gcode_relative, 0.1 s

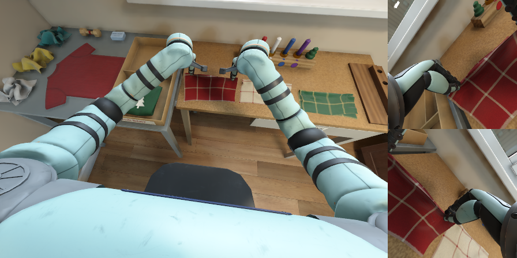R 581 -95 844, 0 0 -100, 100 3 0, 0, tips 13 30 105, 18 40 105, 3 39 106. L 586 84 845, 1 0 -100, -100 5 -1, 0, tips 13 -34 105, 18 -39 105, 4 -41 105. Base. Head 7 59. Camera 140 9 1310, 36 6 -93, 12 -99 -2

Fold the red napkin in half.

T1 G91 G1 X-2.8 Y0.1 Z8.0
T2 G91 G1 X-3.2 Y0.1 Z7.9
